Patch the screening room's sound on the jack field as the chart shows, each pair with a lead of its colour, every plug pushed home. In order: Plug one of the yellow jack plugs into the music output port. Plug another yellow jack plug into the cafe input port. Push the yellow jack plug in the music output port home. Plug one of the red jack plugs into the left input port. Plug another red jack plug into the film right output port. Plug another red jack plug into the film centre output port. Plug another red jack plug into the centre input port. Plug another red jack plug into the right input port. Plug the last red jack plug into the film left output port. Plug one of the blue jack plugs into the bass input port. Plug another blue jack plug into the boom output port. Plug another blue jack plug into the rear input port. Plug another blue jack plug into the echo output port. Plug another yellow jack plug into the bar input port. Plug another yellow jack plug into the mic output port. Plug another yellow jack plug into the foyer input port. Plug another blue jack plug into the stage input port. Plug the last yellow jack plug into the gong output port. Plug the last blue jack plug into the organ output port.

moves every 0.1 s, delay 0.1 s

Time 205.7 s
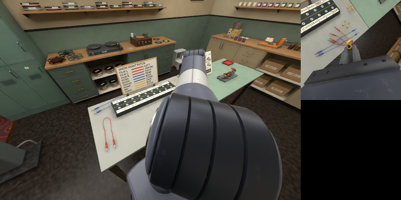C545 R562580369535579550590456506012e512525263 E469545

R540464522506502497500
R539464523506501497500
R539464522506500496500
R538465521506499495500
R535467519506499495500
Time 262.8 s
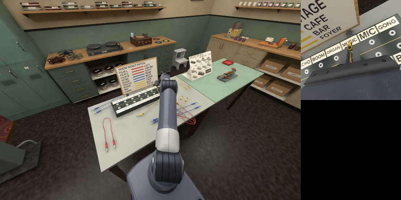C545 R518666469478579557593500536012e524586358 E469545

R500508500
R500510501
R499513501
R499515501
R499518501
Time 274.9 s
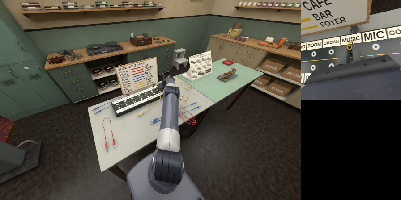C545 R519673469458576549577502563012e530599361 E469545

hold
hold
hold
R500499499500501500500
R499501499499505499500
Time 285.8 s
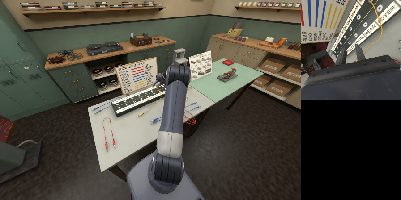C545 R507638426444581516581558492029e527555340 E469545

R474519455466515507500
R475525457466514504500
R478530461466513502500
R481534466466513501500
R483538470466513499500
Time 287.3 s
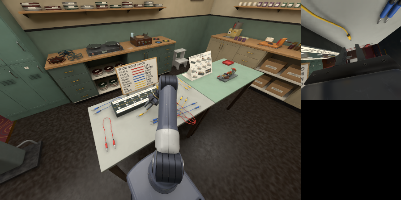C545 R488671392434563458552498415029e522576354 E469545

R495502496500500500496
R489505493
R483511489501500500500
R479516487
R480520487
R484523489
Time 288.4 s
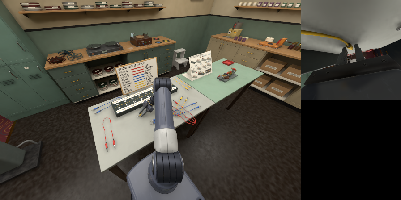C545 R475686385434563459552499415025e515582357 E469545

hold
R500499499500500500474
hold
hold
hold
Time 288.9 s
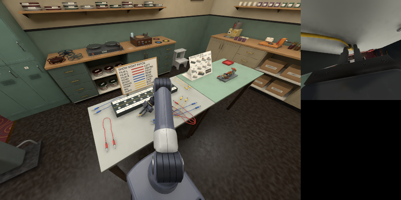C545 R475686385434563459552499415013e515582357 E469545

hold
hold
R502493500
R502485501
R499475500502499500500
R493468497504496500500
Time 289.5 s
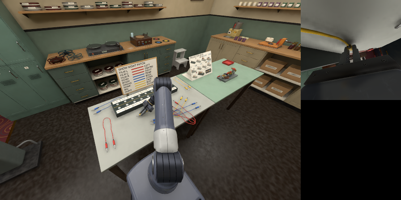C545 R476682385434563459552499415012e515577355 E469545

R480467490506492501500
R467472484507489502500
R458479480507487502500
R453485479507486502500
R451489479508485502500
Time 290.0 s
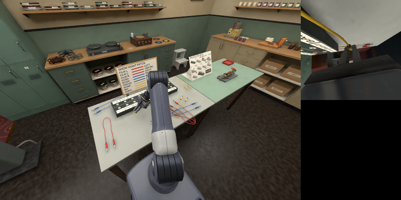C545 R460668378441567455567510427012e502565347 E469545

R451491479509485503500
R454494487510487504500
R459496495511488505500
R472498502510491505500
R484498505508495504500
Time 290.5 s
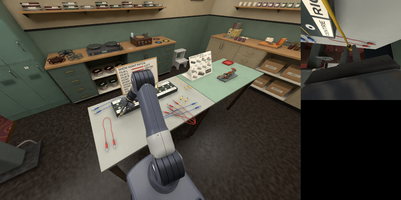C545 R435665372449572454582526450012e488563342 E469545

R493499504
hold
hold
hold
hold
R502492500
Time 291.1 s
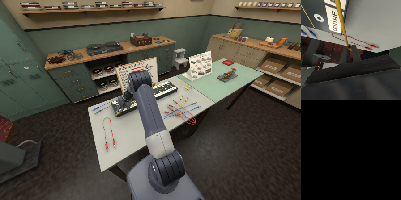C545 R432665374448573456583531453012e487563342 E469545

R505485500
R513480499
R522480496501502500500
R534487491500504500500
R545497485499505500500
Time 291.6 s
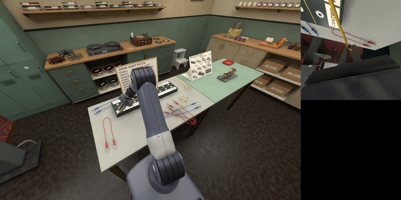C545 R442656372446574458581531450012e494555338 E469545

R552504482498507500500
R553506480497508500500
R553508480497510500500
R553509480496511499500
R554509481496512499500
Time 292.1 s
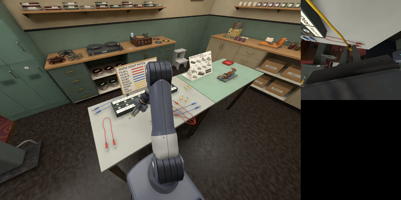C545 R470660362439571465571529436012e510548334 E469545

R554509482497513500500
R553509483498515500500
R553509485498515500500
R554509487500516500500
R554509490502516499500
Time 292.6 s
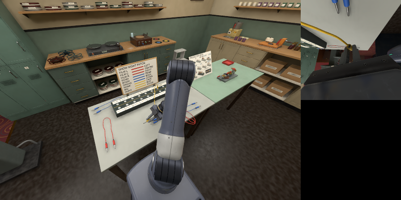C545 R496664354431569478552526419012e527547332 E469545

R553508495505514497500
R550506501510510495500
R541501511517502491500
R529496521521493488500
R514492531524485485500
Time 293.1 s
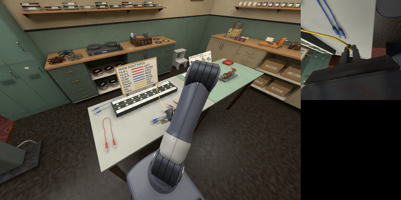C545 R522666357437578506545542421012e542543322 E469545

R502490537525480484500
R492490543525477484500
R487491547524476485500
R483493550523476486500
R480494551522476487500
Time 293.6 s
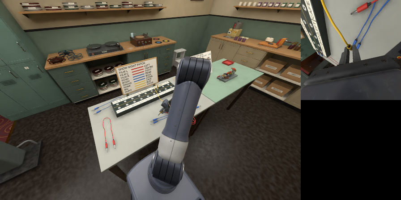C545 R520662378454587520580550466012e533540321 E469545

R477496552520477487500
R475497553520478487500
R474498554520479488500
R474499553520480488500
R474499553519482488500
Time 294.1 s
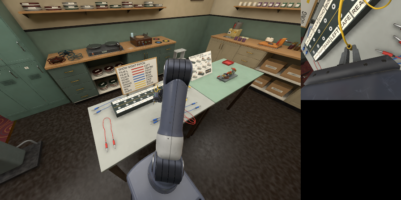C545 R506661410465586537593527525012e521547332 E469545

R474500553519483488500
R476502551517485490500
R479505544513490493500
R484507533509494496500
R491508519505497499500
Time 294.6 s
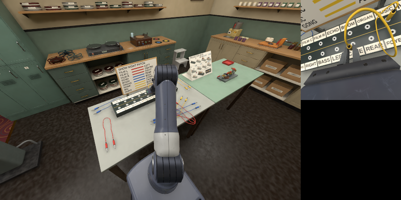C545 R494663434468580550586503551012e515556341 E469545

R497506509
R500503502501500500500
hold
hold
hold
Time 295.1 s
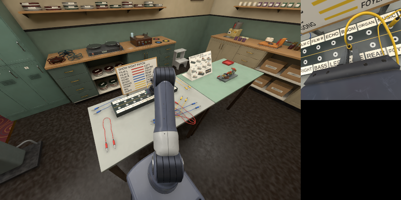C545 R493665437468579553585501552012e514560345 E469545

hold
hold
R501500500
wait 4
R501501500501500500500
R501503500
R500504499
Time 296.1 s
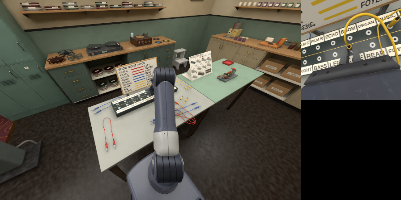C545 R493666438467578553585500552012e514561346 E469545

R500504499
R500505499
R501506499
R501506500
R501504500
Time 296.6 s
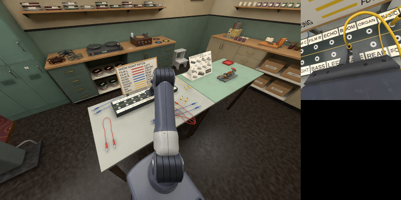C545 R493669438467578553585500552012e514562347 E469545

R501505500
R501507500
R501508500
R501507500
R501508500
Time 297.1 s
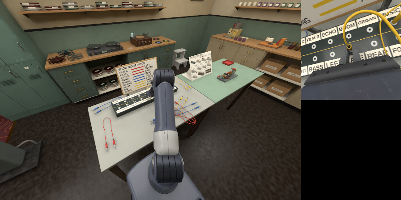C545 R493671438467578553585501552012e514564348 E469545

R501510500
R501512500
R501514500
R501513500
R501512500
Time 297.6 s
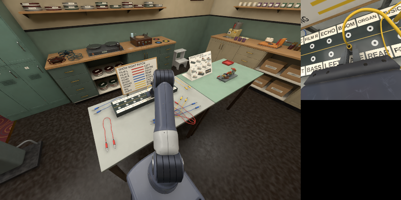C545 R493674438467577554585500552013e514566349 E469545

R501511500499500500500
R501512500
R501510500
R501508500
R501505500
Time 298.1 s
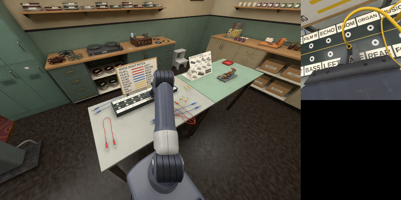C545 R493674438466577554585501552012e514566350 E469545

R501503500
R501500500
R501499500
hold
hold
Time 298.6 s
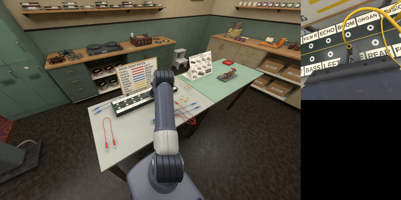C545 R493674438467578554585501552012e514565349 E469545

R501499500500500499513
hold
hold
hold
R501497498
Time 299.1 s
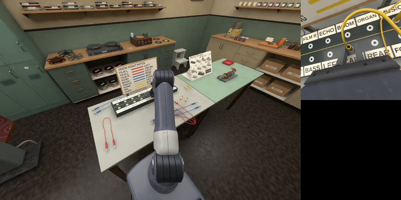C545 R493674438467578553585500552025e514565349 E469545

R502492496
R505483491
R509471485
R512460482
R514453482
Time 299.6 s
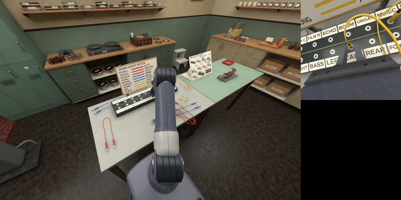C545 R496664433467578554585500552025e516555341 E469545

R517452489501501501503
R520454502503502501500
R525460517503502501500
R531470530503503501500
R535484537501504500500
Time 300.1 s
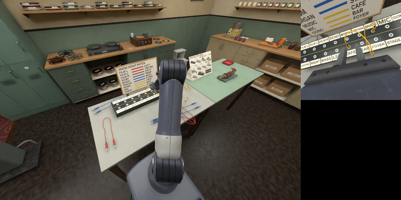C545 R507641435468575558587499549028e522548334 E469545

R536498539500504500500
R534510538499504500500
R526523533497504499500
R514532526497503499500
R502536520
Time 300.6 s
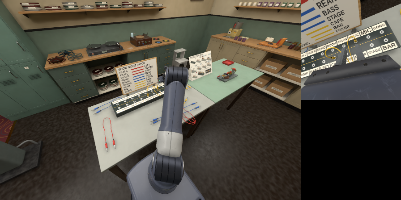C545 R523646455472577557590500543028e528565347 E469545

R496532515
R495525510
R497515505
R498507501500500500500
hold
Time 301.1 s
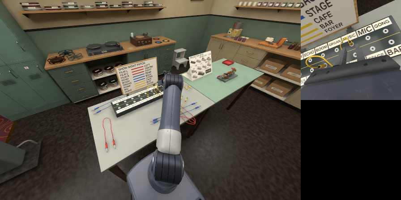C545 R523659461473578557590500543028e528575353 E469545

R499499499
hold
R500499499
hold
R500500500
R499502501
R498506503
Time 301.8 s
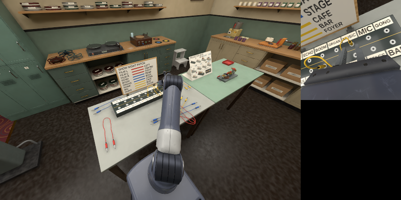C545 R522660462473578557590500543028e528576354 E469545

R497510505
R496513506
R496515508
R496516508
R496515508
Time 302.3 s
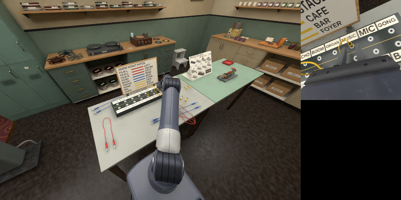C545 R521667465473578557590500543028e527582357 E469545

R496512506
R498508504
R499504502
hold
hold
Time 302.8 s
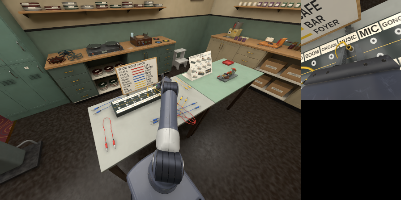C545 R519673469473578557590500543028e526590359 E469545

R500498498500500500471
hold
R500499499
hold
hold
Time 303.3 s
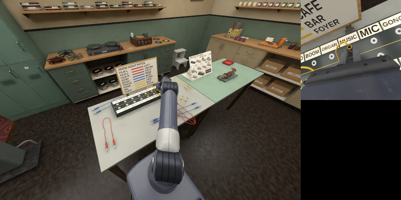C545 R519673469473578557590501543012e526590359 E469545

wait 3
R500500499
R500503499
R500505500
R500508500
R500510500
R500510500
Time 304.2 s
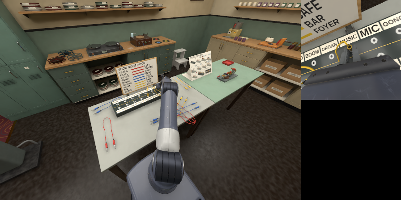C545 R519673469472578557590501543012e526591360 E469545

R500512500
R500510500
R500508500
R500506500
R500503500
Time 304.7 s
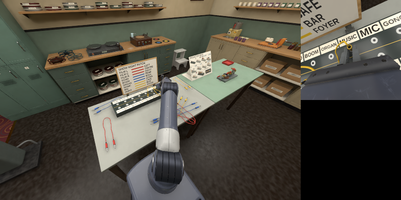C545 R519674469472577557590501543012e526591360 E469545

R500501499
R500500499
hold
hold
R501499499500500500514
hold
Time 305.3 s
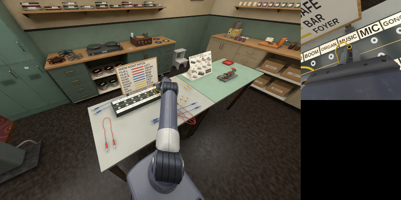C545 R519674469473578557590501543012e526590359 E469545

R500499500
hold
R500498498
R501493495
R503486492
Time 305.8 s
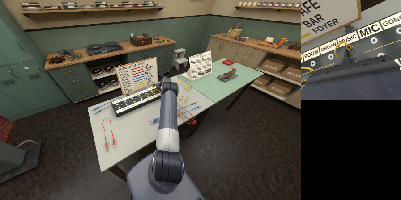C545 R519674468473578557590501543026e526589359 E469545

R507475487
R510464481
R511455477500502502500
R511450476499506505503
R512449477496511511500
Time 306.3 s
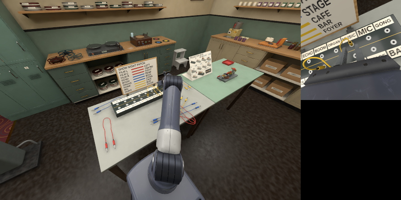C545 R523656460472577558591503540026e528569350 E469545

R513449477494517517500
R516454477493522521500
R517460475491524523500
R520468472489525525500
R521477471488525524500
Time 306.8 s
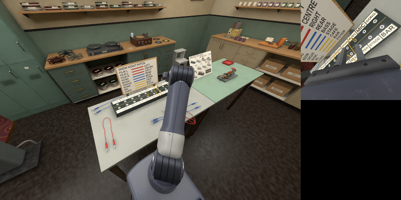C545 R532631447468574559592539502029e533552336 E469545

R522485470487525524500
R521492470487524524500
R522499469486524524500
R522505469485524524500
R521511471485524523500
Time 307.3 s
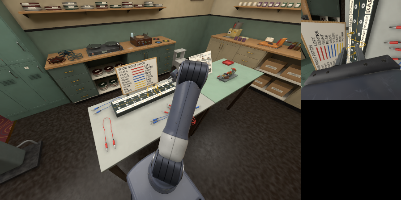C545 R544626431462573557555568451029e538545326 E469545

R520517472484523523500
R518523473483522523500
R518528474483523524500
R516532476482522524500
R514536479482521523500
